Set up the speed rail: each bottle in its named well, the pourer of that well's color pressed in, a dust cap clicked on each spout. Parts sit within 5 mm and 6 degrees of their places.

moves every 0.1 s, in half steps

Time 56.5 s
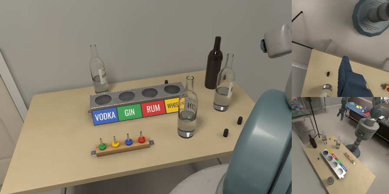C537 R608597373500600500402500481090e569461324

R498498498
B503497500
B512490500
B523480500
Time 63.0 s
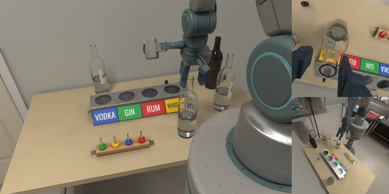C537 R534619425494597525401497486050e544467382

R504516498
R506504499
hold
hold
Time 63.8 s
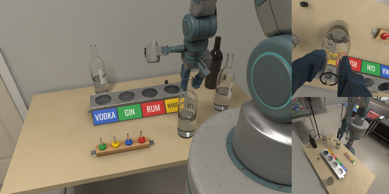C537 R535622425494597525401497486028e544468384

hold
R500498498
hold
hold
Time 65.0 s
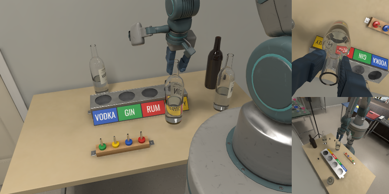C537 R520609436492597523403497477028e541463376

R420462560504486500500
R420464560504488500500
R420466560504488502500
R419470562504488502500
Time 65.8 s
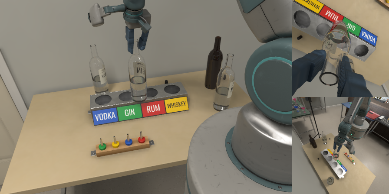C537 R485600463488597522408497462028e527473384

R422496561502492500500
R435502550
R450504537504496502500
R476500518
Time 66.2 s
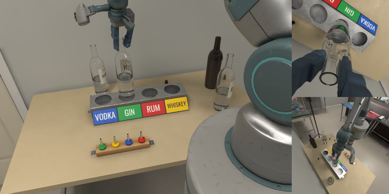C537 R471602473487597522409497458028e519483391

R496494504
hold
hold
hold
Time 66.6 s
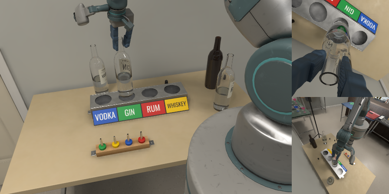C537 R471602473487597522409497458028e519484391

hold
R504492498
hold
hold
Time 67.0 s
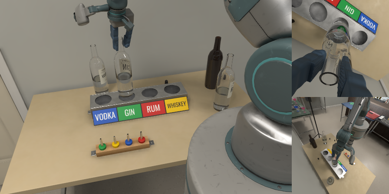C537 R471602474487597522409497458028e519484391

hold
R502504498
R502518498
R502528496
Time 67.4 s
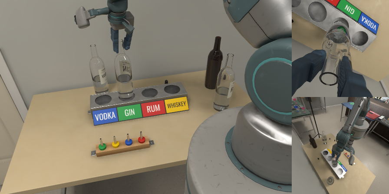C537 R471606474487597522409497458028e518486392

R502532496500500498500
R504540496
R504546498
R504540498
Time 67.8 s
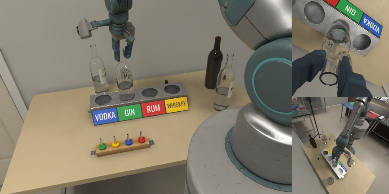C537 R471616474487597522409498458028e516491395

R502530496
R502518496
R502510496
R504502498
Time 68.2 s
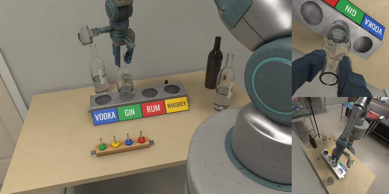C537 R471621474487597522409498458028e515494397

hold
hold
hold
R502492498
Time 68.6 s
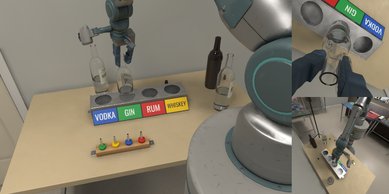C537 R471621474487597522409498458028e515495398

hold
hold
hold
R502496498500500500510
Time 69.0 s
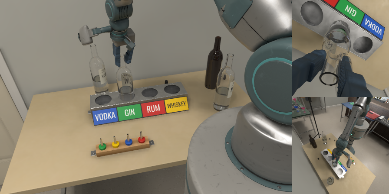C537 R471621474487597522409498458028e515495397

R502496498500500500509
hold
hold
R502500496500500500512
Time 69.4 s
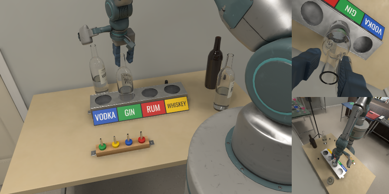C537 R471621474487597522409498458037e515495398

R500498496
R499486494
R503462488
R508438485
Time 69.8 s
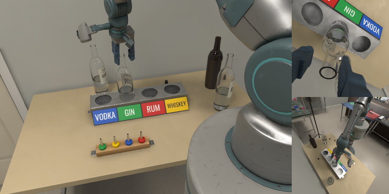C537 R471616472487597522409498458049e515492396

R510414483502498502500
R499412490504498502500
R474432516506496503500
R449462543508494505500
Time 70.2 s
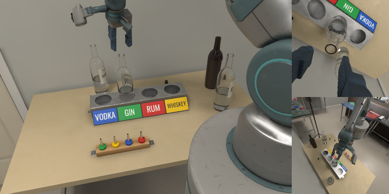C537 R467601473485596525410497456049e518483390

R433486564511494507500
R427496567513494507500
R425498567515494508500
R425496567515492510500
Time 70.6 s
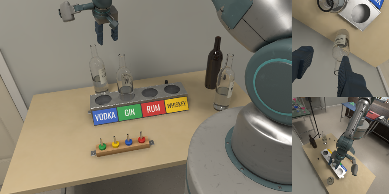C537 R451600488479592533413498451049e512494395

R427498569515492510500
R431498566515494510500
R440498554513496507500
R456496538511496507500
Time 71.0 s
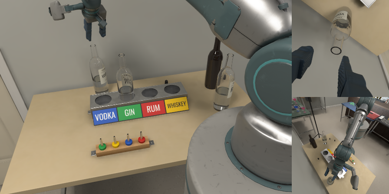C537 R437601501473588540415498448049e506509400

R480496518
hold
R504496498
hold
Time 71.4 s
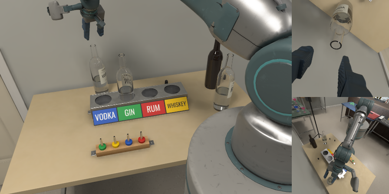C537 R436600503472587541415497447049e505512401

R500506500
R498524502
R498542504
R498554504
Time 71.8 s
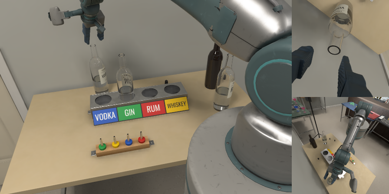C537 R435607504472587541415497447049e504517402

R500558502
R502556498
R502546498502502500500
R504538496
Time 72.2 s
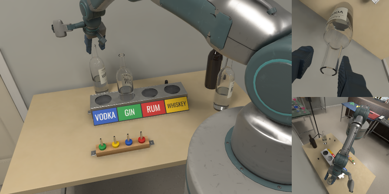C537 R434619504472587541415498448049e502525404

R504526496500500500487
R506510499
R508500501
hold
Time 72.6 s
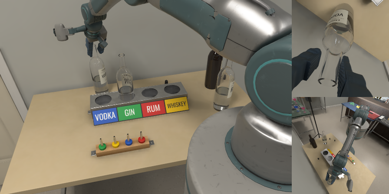C537 R435622504472587541415498447036e502528405

hold
R502496496500500500464
hold
hold
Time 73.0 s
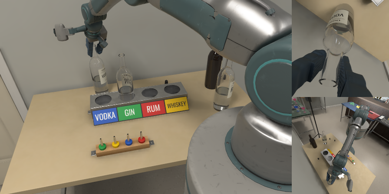C537 R435622505472587541415498448027e502528405

hold
hold
hold
hold
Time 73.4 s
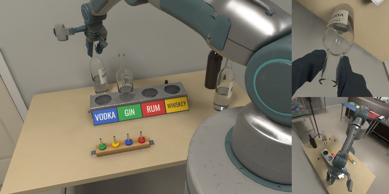C537 R435622505472587541415498448027e502528405

hold
hold
R504494496
hold
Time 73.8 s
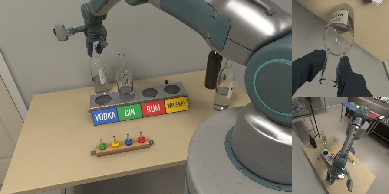C537 R435622504472587541415498447027e502527405

hold
R502476496
R503456494
R505434490
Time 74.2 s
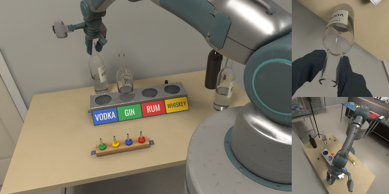C537 R435619504472587540415497448027e503525404

R508422477
R513420455502498500500
R516424437502496500500
R522442420500496500500
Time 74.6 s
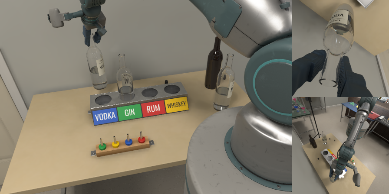C537 R437603494471586542416497446027e505506398

R525460410498494498500
R525480406498494498500
R525492406498494498500
R522500418
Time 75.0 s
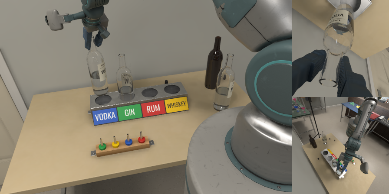C537 R442601474469586540418497442027e509489388

R518502436498496498500
R510500465
R505496488
hold
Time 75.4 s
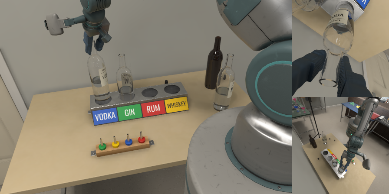C537 R443602468469587539419498441027e509485385

hold
hold
hold
R504506498
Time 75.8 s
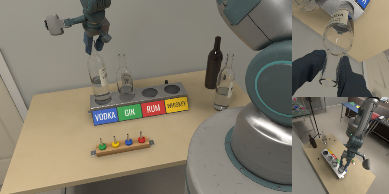C537 R443602468469587539419498441027e509485385

R502520498502500500500
R504530498
R502530498
R504540496
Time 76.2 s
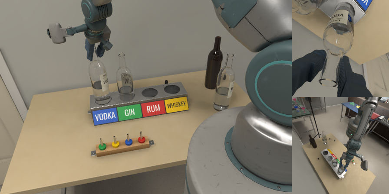C537 R443609469469586540419498441027e507488387

R504546496
R504542496
R504530496
R504518498
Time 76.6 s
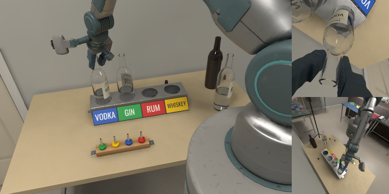C537 R443620469469587539419498441027e505494390

R502510498
R504502498
R504496496
hold
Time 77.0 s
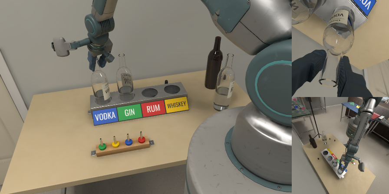C537 R443621469469586540419498441027e504496391

hold
R502494498
hold
hold
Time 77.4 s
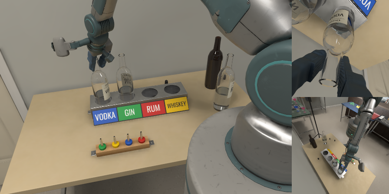C537 R443621469469587539419498441027e504496391

hold
R502496498502500502510
R502496498500500500509
R504496498500500500500
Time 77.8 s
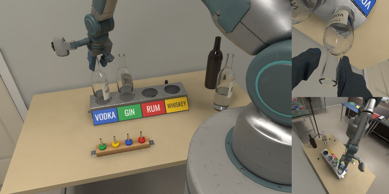C537 R443621469469586539419498441037e504496391

hold
R502500498500500500513
R500498496
R501494494
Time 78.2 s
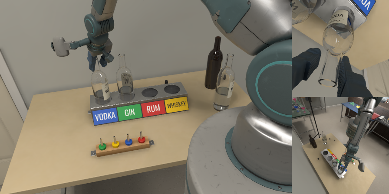C537 R443621468469587539419498441042e504496391

R510480479
R526468462500500500474
R536468439
R538480421498498500500
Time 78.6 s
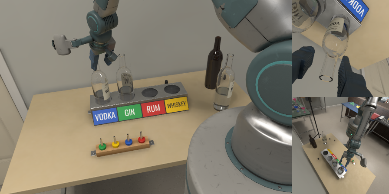C537 R448616459469587539419497441040e507488387

R527512412494496497500
R512544415492494495500
R503548434492496495500
R500530458496498498500
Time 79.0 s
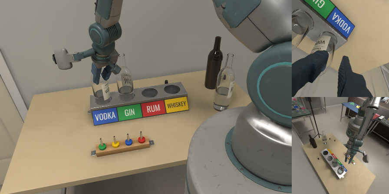C537 R450623444469589534421496439024e505486383

R501516470498498498500
R505514472
R503514474498500498500
R500514476
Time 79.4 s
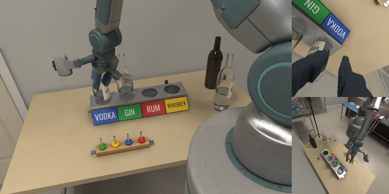C537 R451627439470590532422496438024e504487382

R500514476498500498500
R503516474498498498500
R503532454498496498500
R503552430494494495500
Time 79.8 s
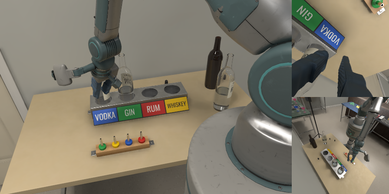C537 R451633432471591530423496436024e501489382

R504562416492494495500
R505566414492494495500
R507564414492492495500
R506564416492492495500
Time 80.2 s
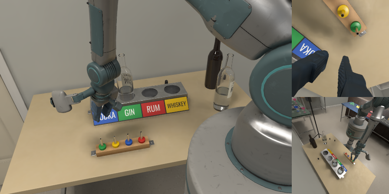C537 R451648414473593523426496433024e492496379

R505554428494492495500
R504540444496494498500
R503520468
R503506486498498500500
